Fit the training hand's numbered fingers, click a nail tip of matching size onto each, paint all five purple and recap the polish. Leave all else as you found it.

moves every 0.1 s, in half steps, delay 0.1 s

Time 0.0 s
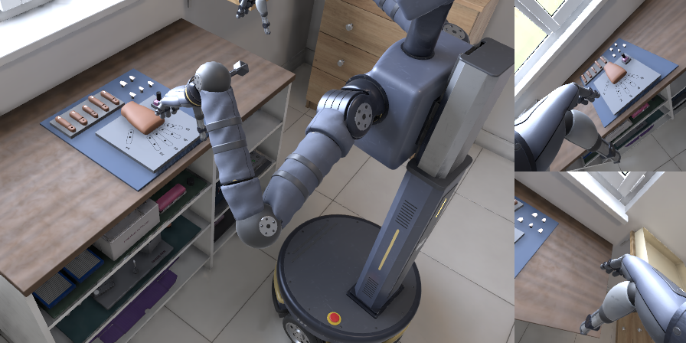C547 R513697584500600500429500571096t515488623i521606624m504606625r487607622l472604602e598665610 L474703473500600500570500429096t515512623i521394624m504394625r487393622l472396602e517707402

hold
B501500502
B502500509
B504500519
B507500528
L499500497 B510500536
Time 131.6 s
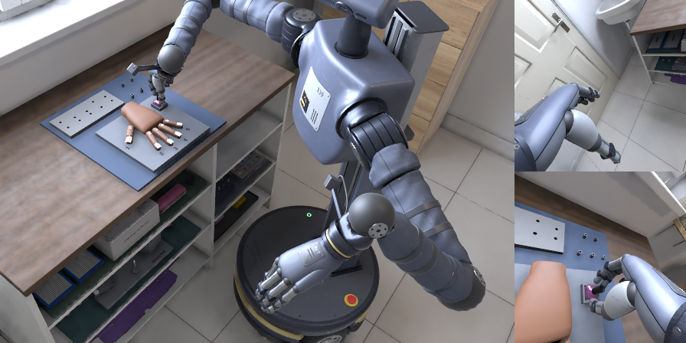C547 R445744549500600499459501591025t515526624i524567625m506564625r490540566l478539560e481684601 L531703365500600500595500531096t515512623i521394624m504394625r487393622l472396602e614707371

R501498503500462500500t500504500i500496500m500495500
R502498501500452500500t500504500i500495500m500495500
R502500501500436500500t500504500i500495500m500495500
R500500500499422502500t500504500i500495500m500495500
R501500503499412502500t500504500i500495500m500501500
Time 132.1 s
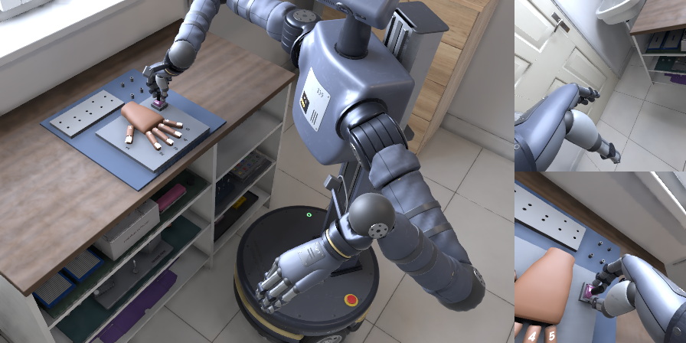C547 R445744550501600500426501568012t515531624i524560625m506557625r490540566l478539560e488683608 L531703365500600500595500531096t515512623i521394624m504394625r487393622l472396602e614707371

R501500503500404500500t500504500i500501500
R502500501500400500500t500502499i500498499m500498499
R499500502497402501500t500508497i499494498m500492497r500500498l501501499
R499500502497410501500t501513495i498490497m499489496r500500497l501501497
R499500502498420499500t501516494i498490496r500500497
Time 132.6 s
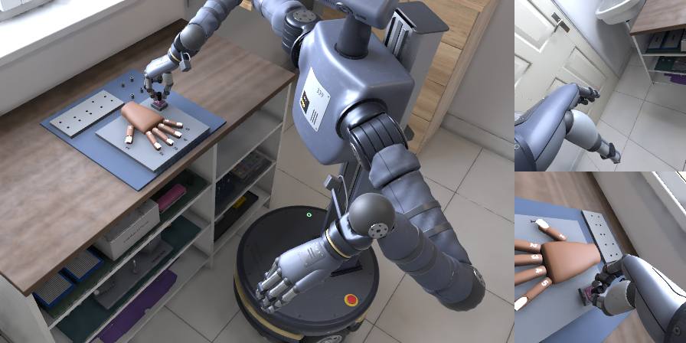C547 R445744550501600500401501485007t516534624i524558625m506554625r490540566l479539559e509683623 L531703365500600500595500531096t515512623i521394624m504394625r487393622l472396602e614707371

R499500502500424500500t500516494i498490496m500494497r500500497l501500497
R499498502499426502500t499516495i498489496r500500497
R499498502497428501500t497515495m500497498r500500497l500500498
R498498499497428501500t495514495m500498499r500500497l500500498
R498498499500424500500e469496486
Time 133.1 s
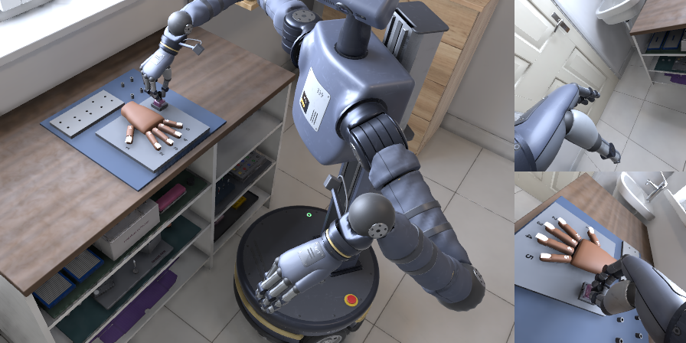C547 R445744550501600500435500424002t520537623i524559626m506550623r490540561l479540555e514683625 L531703365500600500595500531096t515512623i521394624m504394625r487393622l472396602e614707371

R498498499500420500500t493513495i497487495r500501497l500501498
R498500499499414502500
R501500498499404502500e434498462 Le500502500
R501500498500398500500t494512495r500501499l500501499
R499498497500396500500t494508497i498490496m500499500
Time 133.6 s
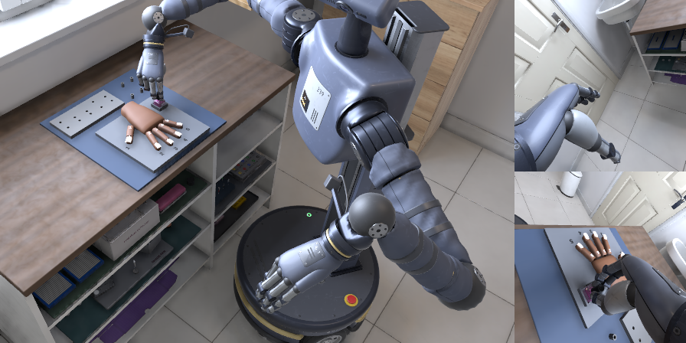C547 R444745550500600499508499400002t518537623i524558626m506551624r490541557l479541552e502683619 L531703365500600500595500531096t515512623i521394624m504394625r487393622l472396602e614707371

R499500497500396500500t494510496i498489496m500498499r499501499l500501499
R501500498500398500500t495512496m500497499r499501499e432498437
R501500498502398501500t496513495i497489496m500496498
R501498498501398503500m500495498r500501499e447488440
R501500498502398501500t497514495i497489496m500494498
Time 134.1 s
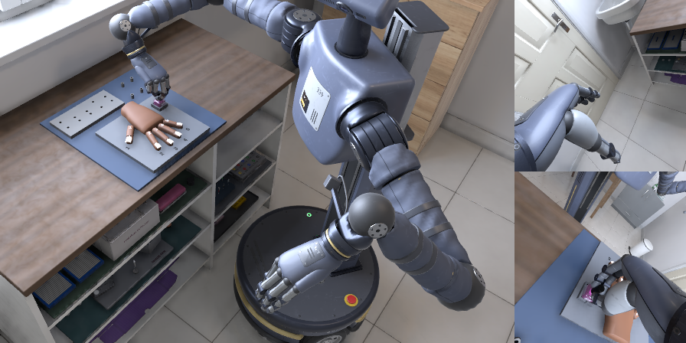C547 R444744550500600499587499451003t516537623i525557625m506552624r490542556l478542551e483683603 L531703365500600500595500531096t515512623i521394624m504394625r487393622l472396602e614707371

R500500500502398501500
R500500500502406501500e478492463
R500500500500420500500
R500500500500438500500t496511496i497490496m500496498e490476480
R500500500502454501500t496509497i497491497m500497498
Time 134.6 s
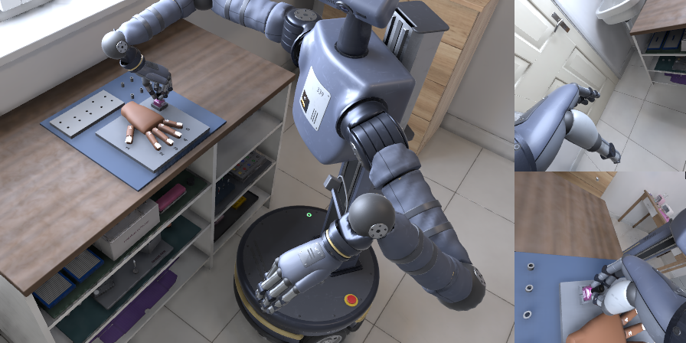C547 R444744549501600499593500537002t516537623i525557625m506552625r490543556l478542551e474681591 L531703365500600500595500531096t515512623i521394624m504394625r487393622l472396602e614707371

R500500500501472503500
R500500500500490500500
R500500500
hold
Rt496508497i497492497m500497499
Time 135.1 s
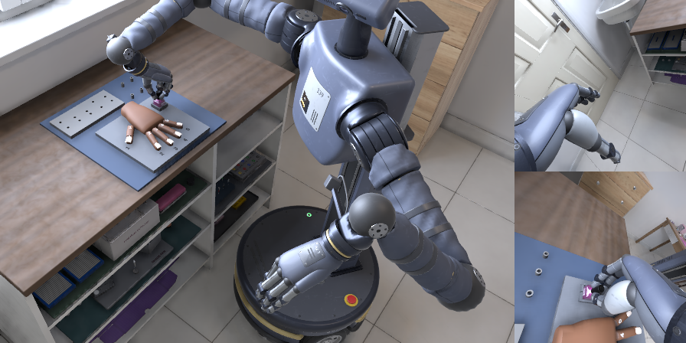C547 R444744549501600499582500557003t516536624i525557626m506552625r490543556l478542551e473678589 L531703365500600500595500531096t515512623i521394624m504394625r487393622l472396602e614707371

Rt498504499i499496499m500499500
R499498502t500499500i500501500m500501500
R499498502500512500500t500498500i500502500m500502500
R499500502500528500500t500497500i500502500m500503500
R502502501500548500500t500496500i500503499m500505500e505500509
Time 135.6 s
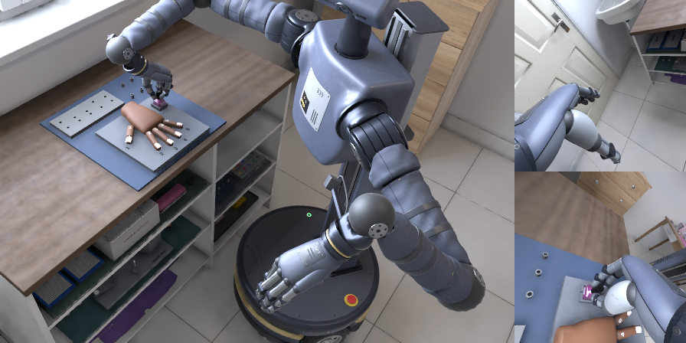C547 R444744549501600500584500554006t515535624i525559626m506553625r490543556l478542551e474678590 L531703365500600500595500531096t515512623i521394624m504394625r487393622l472396602e614707371

R501500503500564500500i499504499m500509500r500499502l500499501
R499498502500578500500r500498506l501498505
R499500502500590500500i499502500r500499504l500499503
R501500503500596500500r500498504l501499505e533502547
R501500503500598500500t500499501i500499500m501501501r500499505l501499504
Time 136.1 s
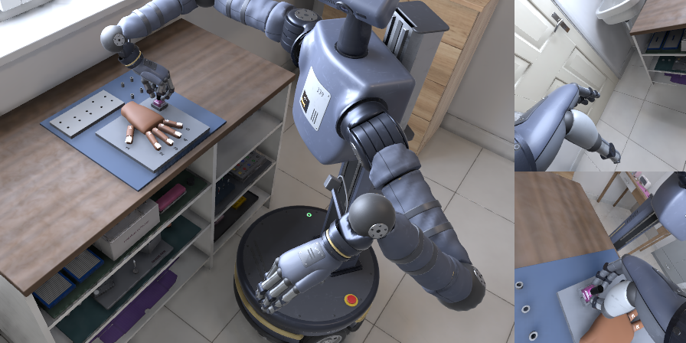C547 R444744550500600500600500493017t515531624i524564625m506563625r490541560l478540555e477680595 L531703365500600500595500531096t515512623i521394624m504394625r487393622l472396602e614707371

R501498503500598500500
R503500504498596499500r500501503l500500502
R502500501498596499500l500500501e566502562
R502500501500598500500r500500501
R502500501500598500500
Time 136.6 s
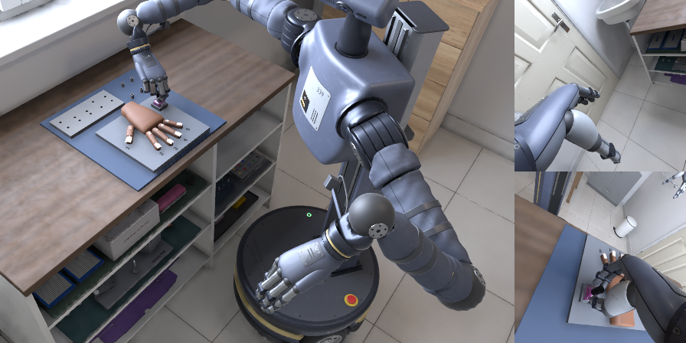C547 R444744550501600500554499416018t515530625i524563625m507564626r490540565l479539559e491681611 L531703365500600500595500531096t515512623i521394624m504394625r487393622l472396602e614707371

R504500502499598502500
R504500500499592502500
R503498499500586500500
R501500498500580500500
R501500498500574500500
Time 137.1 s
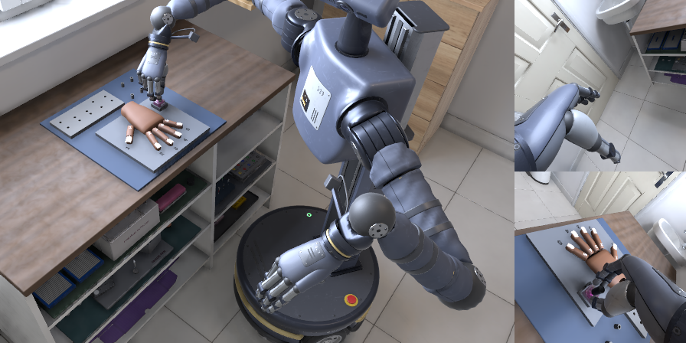C547 R444744551501600500469500405018t515530625i524563625m507564626r490540566l479539559e509682623 L531703365500600500595500531096t515512623i521394624m504394625r487393622l472396602e614707371

R503500499500572500500
R503500499500572500500
R501500498500572500500
R499498497500572500500
R498500499500578500500
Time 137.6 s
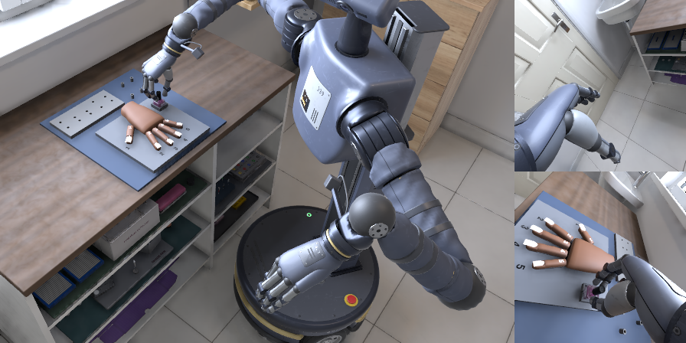C547 R445744550500600500416500446018t515530625i524563625m507564626r490540566l479539559e515682626 L531703365500600500595500531096t515512623i521394624m504394625r487393622l472396602e614707371

R498500499500586500500
R499500497500592500500e431490463 Le498500499
R499500497501596498500
R496498500501600498500
R498502499501600498500
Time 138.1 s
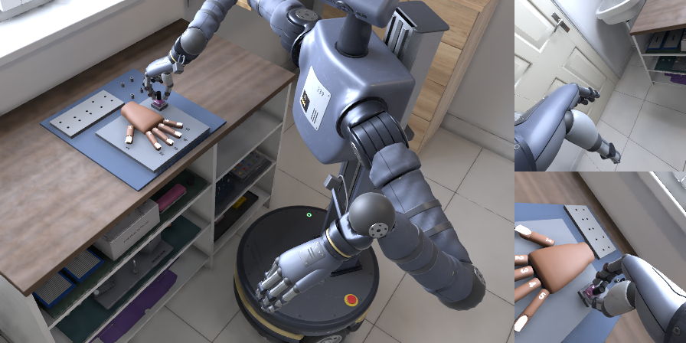C547 R445744550500600499403500524018t515530625i524563625m507564626r490540566l479539559e500681618 L531703365500600500595500531096t515512623i521394624m504394625r487393622l472396602e614707371

R500500500503590499500e426494432
R500500500504578497500
R500500500501564498500
R501500498501546498500
R500500500501528498500
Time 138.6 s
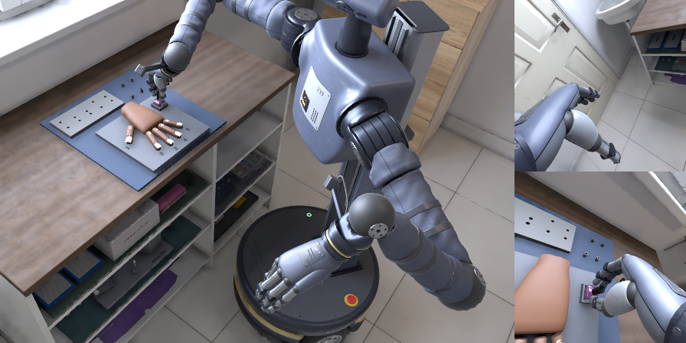C547 R445744549500600499449501586018t515530625i524563625m507564626r490540566l479539559e483681603 L531703365500600500595500531096t515512623i521394624m504394625r487393622l472396602e614707371

hold
hold
R500498500500500500500t500502500m500498500
Rt500506500i500495500m500494500
hold
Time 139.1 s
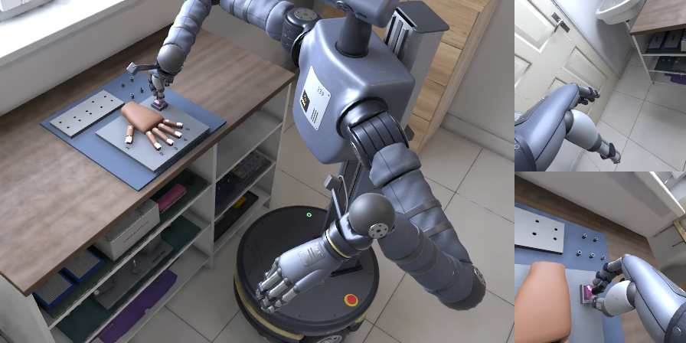C547 R445744549500600499460501592016t515531625i524563625m507562626r490540566l479539559e481681600 L531703365500600500595500531096t515512623i521394624m504394625r487393622l472396602e614707371

R499500502t500506500i500495500m500494500
Rt500502500i499495500m500499500
Rt500501499i499494500m500499499
Rt500507498i499498499m500496498
Rt501512496i499497498m499493497r500500498l500500498
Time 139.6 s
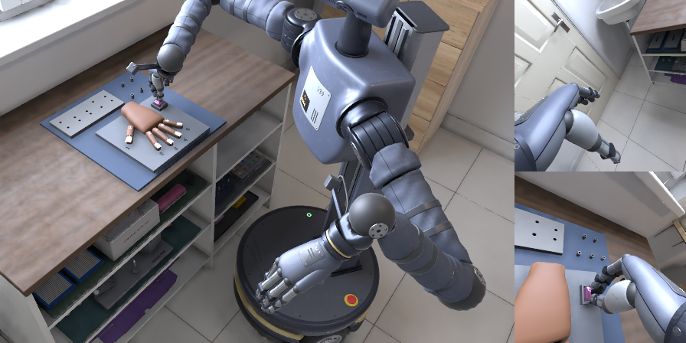C547 R444744550500600499460501592008t515534625i524557626m507558626r490540566l479539559e481681600 L531703365500600500595500531096t515512623i521394624m504394625r487393622l472396602e614707371

Rt501514496i499497498r500500497l501500497
R500500500500490500500t501512496i499496498r500500497
R500500500500474500500i499495498r500500497l501501497
R500500500500454500500r500500497e524492529
R502500501500438500500
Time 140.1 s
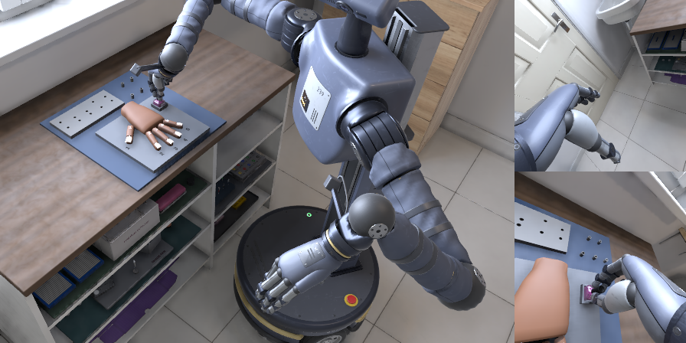C547 R444744549501600500448501585006t515536624i524558625m506557625r490540562l479540555e482681602 L531703365500600500595500531096t515512623i521394624m504394625r487393622l472396602e614707371

R501500503499424502500i499494498r500500497l500500498
R501500503499410502500
R501498503500404500500t500512496r500501497l500500498
R501500503500402500500t500514496i499494498m500493498l500501498
R501500503497404501500t500515495i498493498m500493497
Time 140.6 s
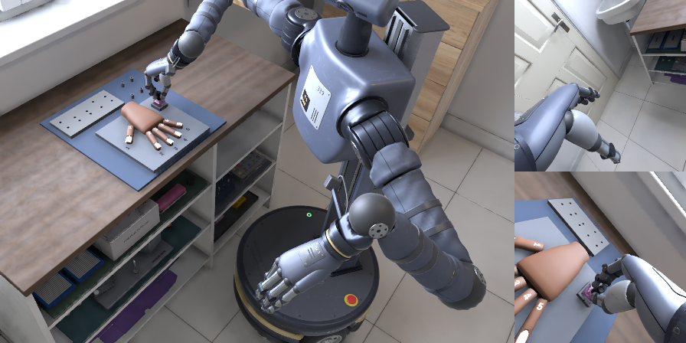C547 R445744550501600500403501522006t516536624i524558625m506557625r490540558l479540552e498681617 L531703365500600500595500531096t515512623i521394624m504394625r487393622l472396602e614707371

R501500503497410501500r500501499l500501499
R499500502497418501500t499514495
R499500502498424499500i499492497r499501499
R499500502500428500500
R497500501497430501500
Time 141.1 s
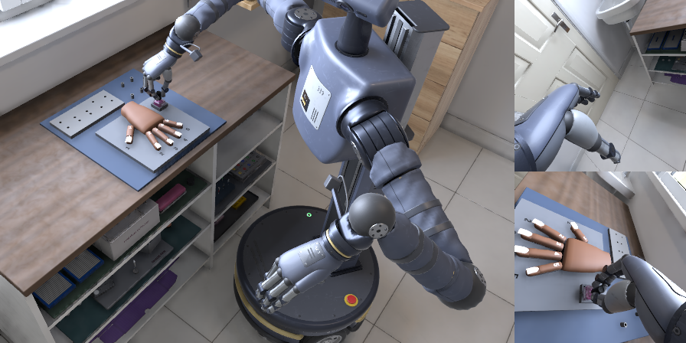C547 R445744550501600500416501446005t516537624i524557625m506557626r490542556l478542551e514682625 L531703365500600500595500531096t515512623i521394624m504394625r487393622l472396602e614707371

R497500501497428501500
R499500502500426500500r500501499
R499500502500422500500
R498500499500418500500
R498500499500412500500e442492468 Le501500498
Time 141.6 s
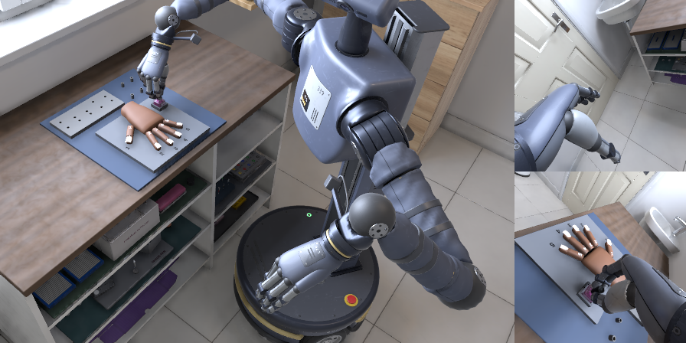C547 R444744551501600500471500404005t516537624i524557625m506557626r490542556l478542551e510682624 L531703365500600500595500531096t515512623i521394624m504394625r487393622l472396602e614707371

R498500499499406502500
R497500501499402502500
R500502500500400500500
R498500499500402500500e430494438
R499500497502402501500
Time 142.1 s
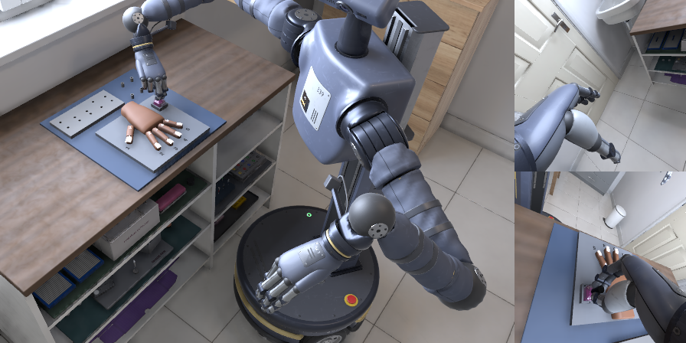C547 R444744550500600499557499418005t515537624i524557625m506557626r490543556l478542551e493681612 L531703365500600500595500531096t515512623i521394624m504394625r487393622l472396602e614707371

R499500497501402503500
R499500497500402500500e451494439
R500500500502402501500
R500500500501402503500
R501500498502408501500t498514495r500501500e476492462
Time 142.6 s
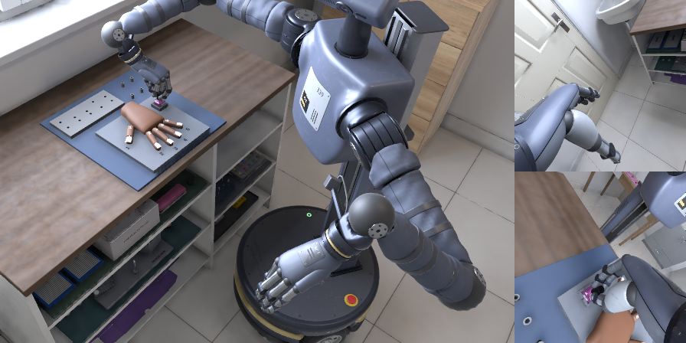C547 R444743550500600499600500496005t515537624i524557625m506557626r490543556l478542551e478679596 L531703365500600500595500531096t515512623i521394624m504394625r487393622l472396602e614707371

R501500498502420501500
R498500499500436500500
R500500500500454500500
R500498500500472500500
R500496500500488500500
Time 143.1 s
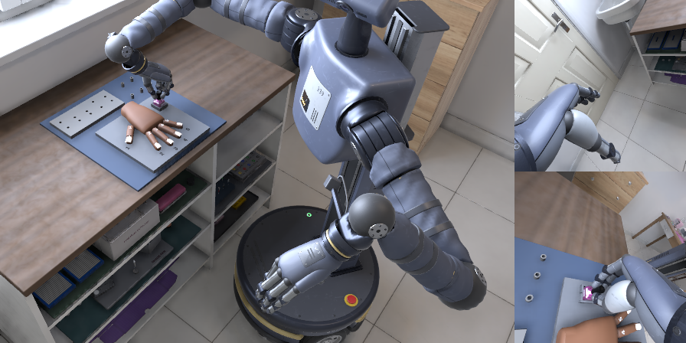C547 R444743550501600499584500554005t514537624i524557625m506557626r490543556l478542551e474678590 L531703365500600500595500531096t515512623i521394624m504394625r487393622l472396602e614707371

R500494500e501484498
R501490498e501480498
R501490498e502488501
R500496500500500500500
hold
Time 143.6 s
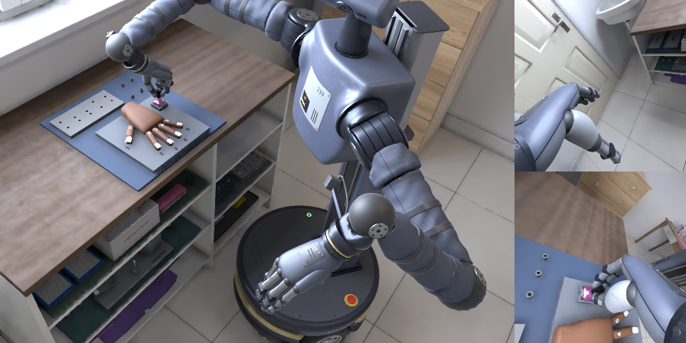C547 R444741550501600499582500557005t514537624i524557625m506558626r490543556l478542551e474675589 L531703365500600500595500531096t515512623i521394624m504394625r487393622l472396602e614707371

hold
hold
hold
hold
hold
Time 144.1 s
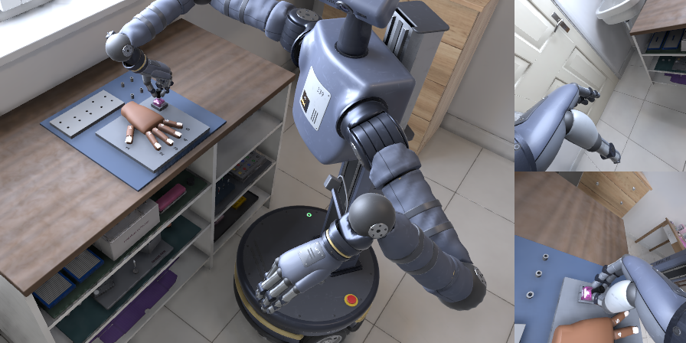C547 R444742550501600499582500557005t514537624i524557625m506558626r490543556l478542551e474675589 L531703365500600500595500531096t515512623i521394624m504394625r487393622l472396602e614707371

Rt501514495m500492496
hold
hold
hold
hold
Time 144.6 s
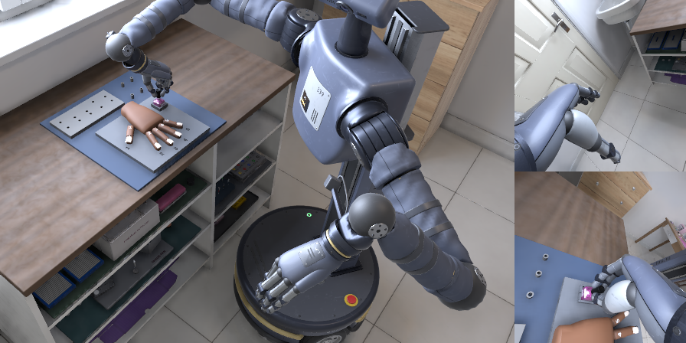C547 R444742550501600499582500557005t514537624i524557625m507557626r490543556l478542551e474675589 L531703365500600500595500531096t515512623i521394624m504394625r487393622l472396602e614707371

hold
hold
hold
hold
hold
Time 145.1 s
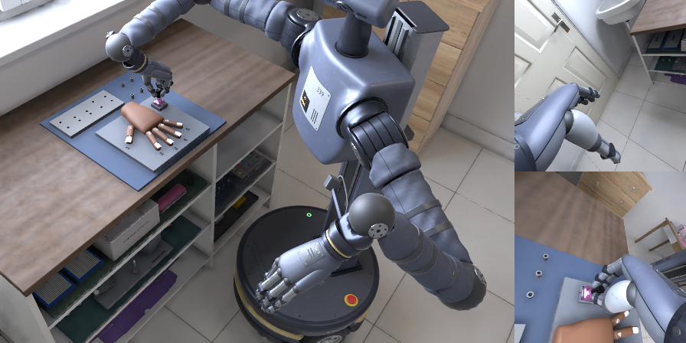C547 R444742550501600499582500557005t514537624i524557625m507557626r490543556l478542551e474675589 L531703365500600500595500531096t515512623i521394624m504394625r487393622l472396602e614707371

hold
hold
hold
hold
hold
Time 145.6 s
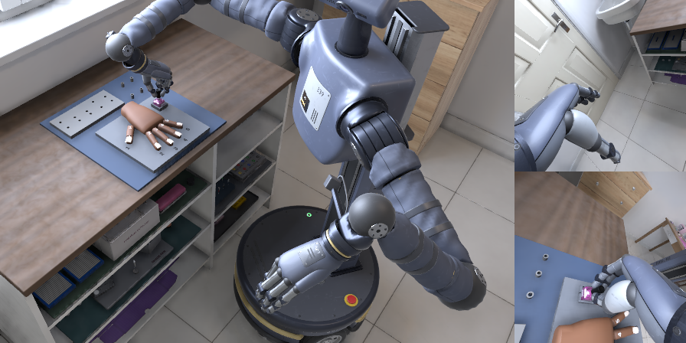C547 R444742550501600499582500557005t514537624i524557625m507557626r490543556l478542551e474675589 L531703365500600500595500531096t515512623i521394624m504394625r487393622l472396602e614707371

hold
R500492500
R500484500
R502480501
R502478501e504480502
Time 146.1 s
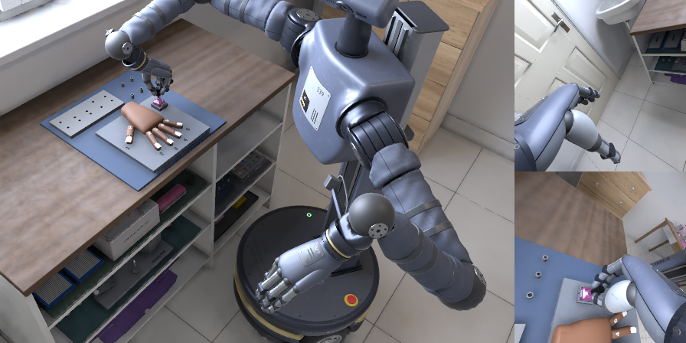C547 R444739550501600499582500557005t514537624i524557625m507557626r490543556l478542551e474675589 L531703365500600500595500531096t515512623i521394624m504394625r487393622l472396602e614707371

R500478500e503476499
R501482498500502500500t502514495e500480496
R506488492500510500500
R512492484500520500500
R520494472501532498500
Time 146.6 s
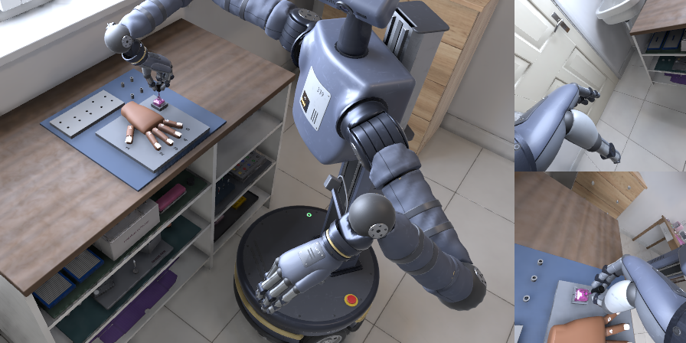C547 R445735548500600499585500552005t515537624i524557625m507557625r490543556l478542551e474670589 L531703365500600500595500531096t515512623i521394624m504394625r487393622l472396602e614707371

R529494458501542498500
R536494451499548497500
R541498446499552497500e504500506
R541502446499552497500e504498506
R538506447499550497500
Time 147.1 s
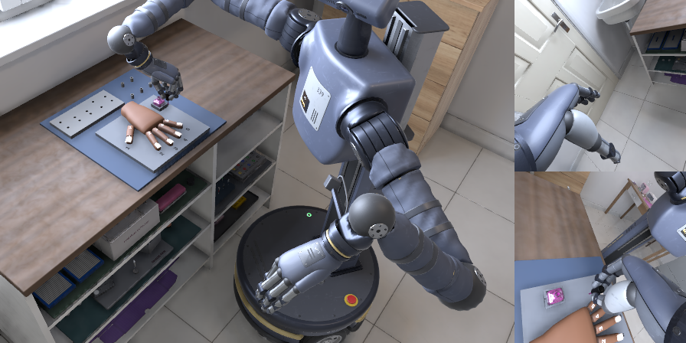C547 R454734536502600499599498512005t515537624i524557625m507557625r490543556l478542551e474671589 L531703365500600500595500531096t515512623i521394624m504394625r487393622l472396602e614707371

R535514454498544499500
R528520464496536498500
R516520481496524498500
R505518494498514499500
R500512500
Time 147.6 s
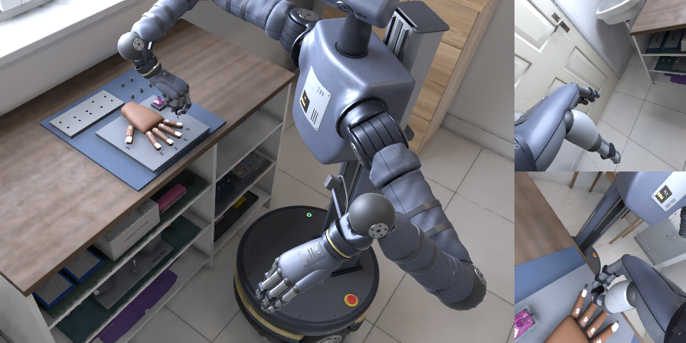C547 R461738526503600498598497480005t515537624i524557625m507557625r490543556l478542551e475673592 L531703365500600500595500531096t515512623i521394624m504394625r487393622l472396602e614707371

hold
hold
hold
hold
hold
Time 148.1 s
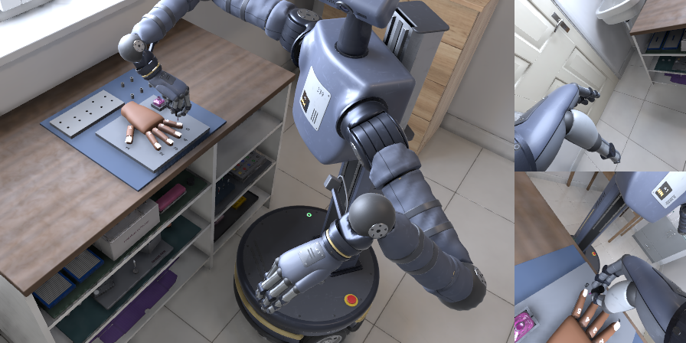C547 R461739527503600497598497478005t515537624i524557625m507557625r490543556l478542551e476674593 L531703365500600500595500531096t515512623i521394624m504394625r487393622l472396602e614707371

hold
R501510503502500501500
R503518504
R503516504502500501500
R499510502
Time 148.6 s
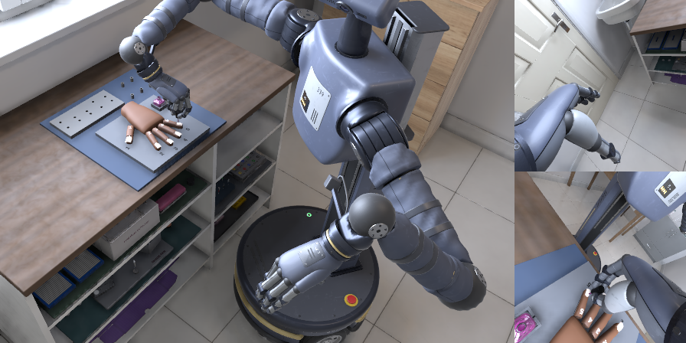C547 R461741527502600498598497478005t515537624i524557625m507557625r490543556l478542551e476675593 L531703365500600500595500531096t515512623i521394624m504394625r487393622l472396602e614707371

R497506501
hold
R500502500
R504502500
R509502500
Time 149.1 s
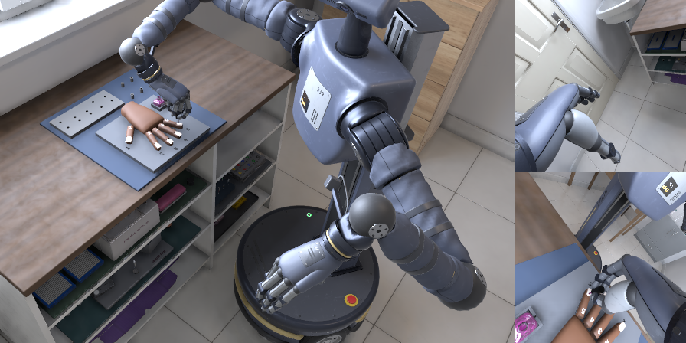C547 R461742527502600499598498478005t515537624i524557625m507557625r490543556l478542551e475675592 L531703365500600500595500531096t515512623i521394624m504394625r487393622l472396602e614707371

R512502499
R514504498
R515504496
R512504497
R509500500t500513496i498492497m499493498
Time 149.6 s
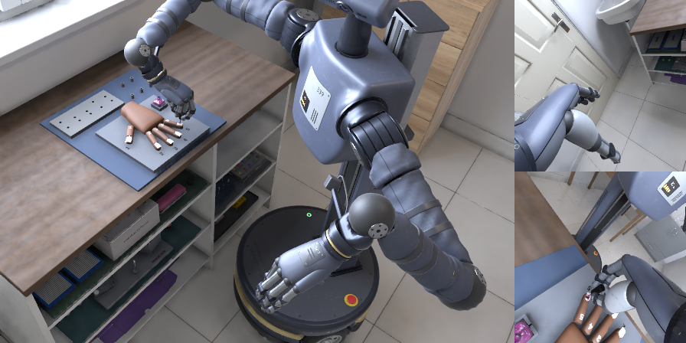C547 R464742527502600499598498478005t515537624i524557625m507557625r490543556l478542551e476675594 L531703365500600500595500531096t515512623i521394624m504394625r487393622l472396602e614707371

R500494500
R492486498
R484484497t501512496i498493497m500494497
R479486497t501510497i498494498m500495498
R485492499
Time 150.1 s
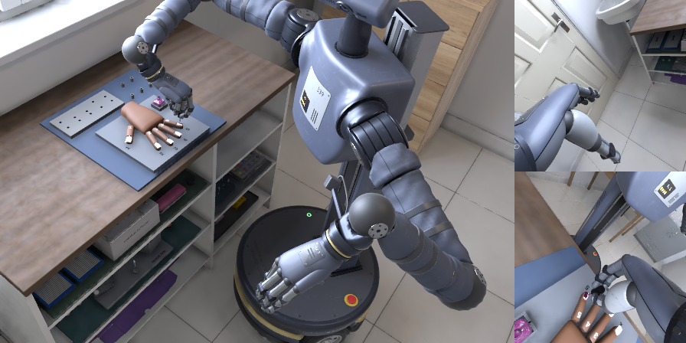C547 R462740526502600499598498478005t515536624i524557625m506557626r490543556l478542551e476675593 L531703365500600500595500531096t515512623i521394624m504394625r487393622l472396602e614707371

Ri499494498
hold
hold
R500510504494500495500
R500518509490500489500
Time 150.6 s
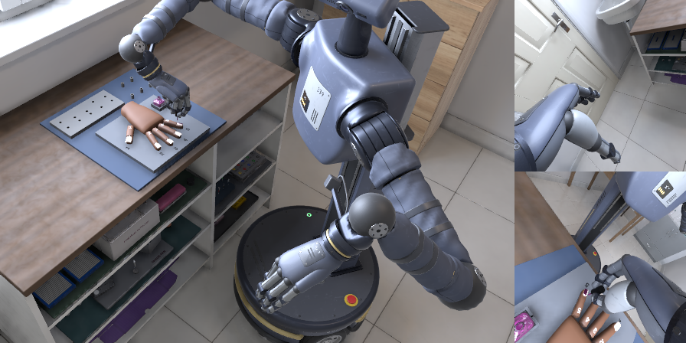C547 R461739526502600498598497478006t515536625i524557625m506557626r490543556l478542551e475674592 L531703365500600500595500531096t515512623i521394624m504394625r487393622l472396602e614707371

R501516507491500491500
R501510503
R497504501
hold
R501502498t501512496i498493497m500494497
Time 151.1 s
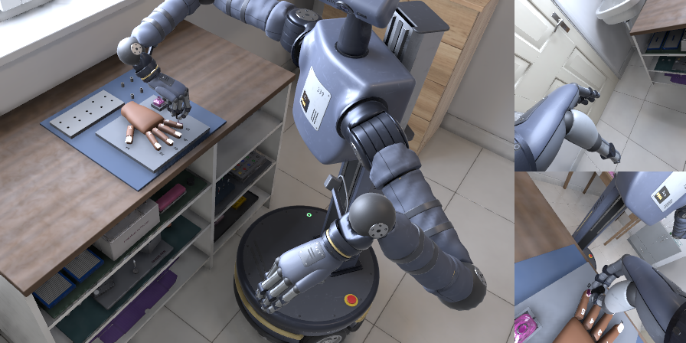C547 R461742527507599493597491478006t515536625i524557625m506557626r490543556l478542551e476677594 L531703365500600500595500531096t515512623i521394624m504394625r487393622l472396602e614707371

R505502498t500510497i499494498m500495498
R512502499t500512497
R513502500t501513496i499493498m500494497
R514502498t501512497i498494498m500494497
R514502498t502513496i498493497
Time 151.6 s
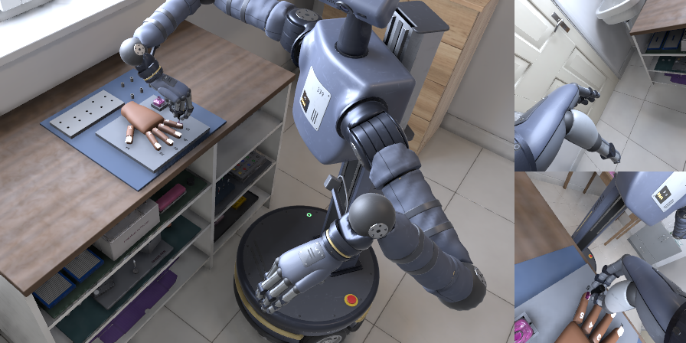C547 R463742527507600493597492478005t514536625i524556625m506557626r490543556l478542551e476677594 L531703365500600500595500531096t515512623i521394624m504394625r487393622l472396602e614707371

R512502499t502514495m500493496
hold
R498492499t501510497i499495498m500495498
R489484499
R480482500e495486491
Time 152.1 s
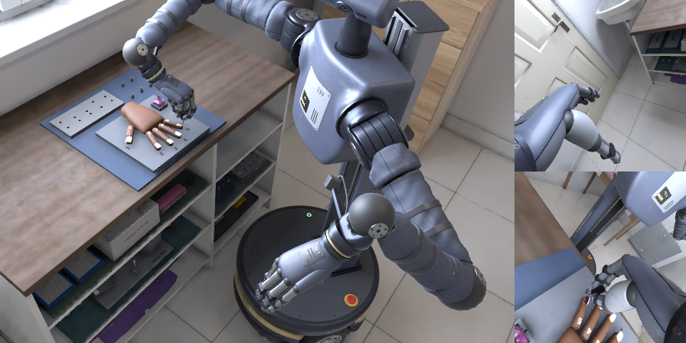C547 R464741527507599493597491479006t514536625i524557625m507557626r490543556l478542551e477678595 L531703365500600500595500531096t515512623i521394624m504394625r487393622l472396602e614707371

R478486499
R487494499
R496498500
hold
hold
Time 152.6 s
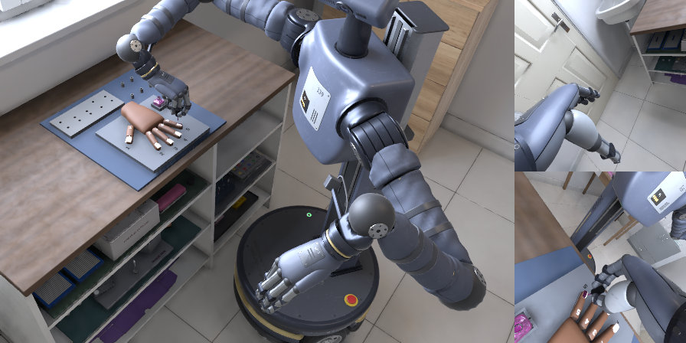C547 R461739527507599493597491479006t514536625i524557625m507557626r490543556l478542551e476676593 L531703365500600500595500531096t515512623i521394624m504394625r487393622l472396602e614707371

R498510499497500496500
R499518497495500496500
R499516497497500496500
R498510499
R497504501t502511497
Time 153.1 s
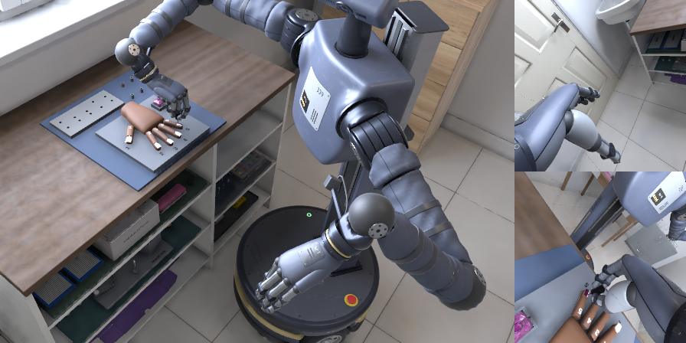C547 R461742526510599491597488479006t514536625i524556625m507557626r490543556l478542551e475677593 L531703365500600500595500531096t515512623i521394624m504394625r487393622l472396602e614707371

hold
R502502501
R504500500
R510500498
R514500498t502512496i498494498m499494497
